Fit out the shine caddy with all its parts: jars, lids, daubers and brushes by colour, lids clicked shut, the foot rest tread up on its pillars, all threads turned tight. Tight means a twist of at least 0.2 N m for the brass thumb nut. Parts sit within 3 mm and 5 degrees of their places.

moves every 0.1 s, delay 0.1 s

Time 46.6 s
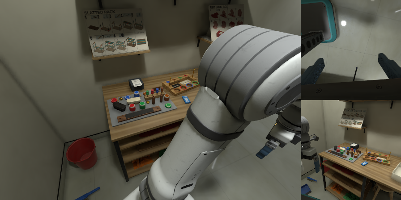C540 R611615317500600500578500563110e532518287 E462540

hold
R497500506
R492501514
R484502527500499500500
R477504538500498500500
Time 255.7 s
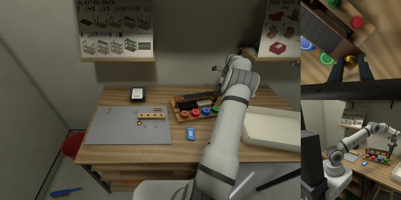C544 R619647423500600500562500578027e579567342 E500544

R500500500500560500500
R500500500500560500500
R500500500500560500500
R501500500500559500500
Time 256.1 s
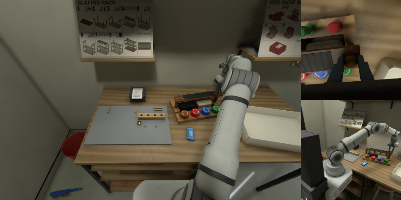C544 R619647423500600500600500507027e579567342 E500544

R501500500500559500500
R501500500500560500500
R501500500500560500500
R501500500500560500500
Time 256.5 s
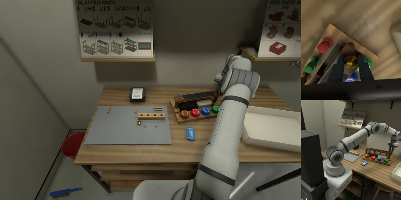C544 R619647423500600500573500431027e579567342 E500544

R501500500500559500500
R501500500500559500500
R501500500500560500500
R501500500500560500500
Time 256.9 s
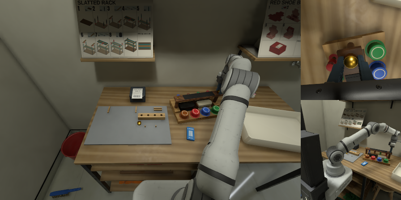C544 R619647423500600500499500400027e579568342 E500544

R501500500500560500500
R501500499500559500500
R501500499500559500500
R501500499500560500500
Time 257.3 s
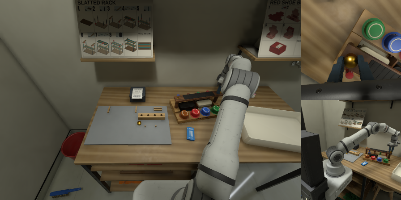C544 R619647423500600500425500433027e579567342 E500544

R500500499500560500500
R500500499500556500510
R500500499500537500509
hold
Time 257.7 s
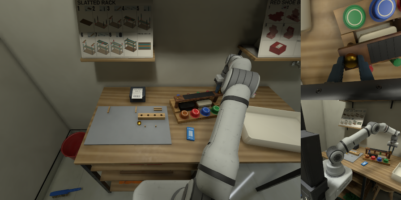C544 R619647423500600500400500509027e579567342 E500544

hold
hold
hold
R500499500500477500500
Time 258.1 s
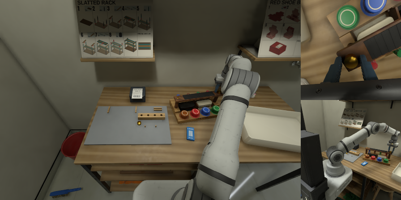C544 R619647423500600500402500522036e579567342 E500544

R500499500500454500500
R500500500500442500500
R500500500500441500500
R500500500500440500500
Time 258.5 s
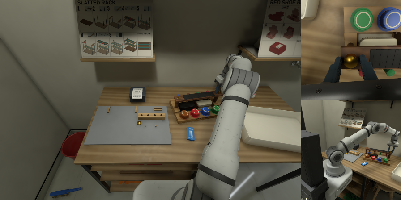C544 R619647423500600500407500463036e579567342 E500544

R500500500500440500500
R500500500500441500500
R500500500500441500500
R500499500500440500500
